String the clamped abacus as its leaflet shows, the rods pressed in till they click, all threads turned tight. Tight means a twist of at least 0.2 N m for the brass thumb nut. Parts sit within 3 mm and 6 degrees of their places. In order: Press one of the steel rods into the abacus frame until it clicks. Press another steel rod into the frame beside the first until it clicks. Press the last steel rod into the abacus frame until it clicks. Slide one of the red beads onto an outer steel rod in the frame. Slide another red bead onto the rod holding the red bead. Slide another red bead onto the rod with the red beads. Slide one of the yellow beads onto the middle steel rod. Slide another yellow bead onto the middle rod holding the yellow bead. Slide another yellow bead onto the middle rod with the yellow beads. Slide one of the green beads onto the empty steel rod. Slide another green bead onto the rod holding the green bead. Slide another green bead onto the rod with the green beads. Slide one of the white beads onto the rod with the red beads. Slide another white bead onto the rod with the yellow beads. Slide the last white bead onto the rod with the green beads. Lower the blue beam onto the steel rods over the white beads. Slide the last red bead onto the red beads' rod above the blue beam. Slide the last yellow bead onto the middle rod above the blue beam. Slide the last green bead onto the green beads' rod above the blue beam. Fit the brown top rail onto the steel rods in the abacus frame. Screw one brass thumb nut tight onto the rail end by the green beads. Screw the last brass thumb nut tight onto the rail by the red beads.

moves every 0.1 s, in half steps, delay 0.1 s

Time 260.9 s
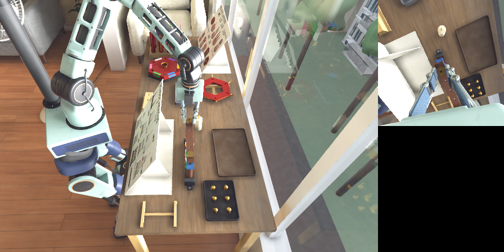C549 R503678414501600502595500470026e438568457

R500500498498606500500
R500500498500604500500e512542547
R500500498500602502500
R500500500498604502500e514546542
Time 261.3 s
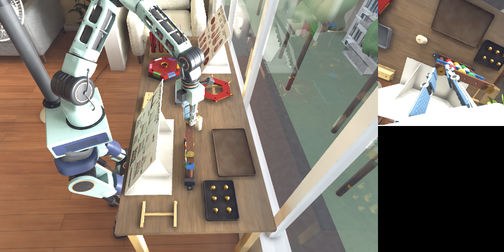C549 R503678414501600502554501416026e439575464

R498500500500602502500e511546539
R498500500500602500500
R498500500500602500500e512546532
R498500500500604500500
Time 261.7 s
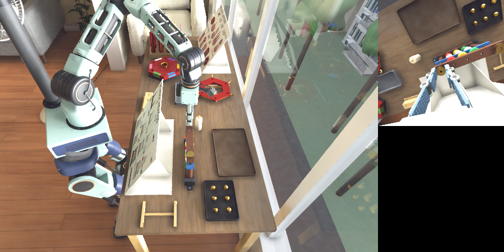C549 R503678414501600501469502405026e443587474

R498500500500602502500e513544526
R498500500500602502500
R498500502500604500500e512544520
R498500502500604500500
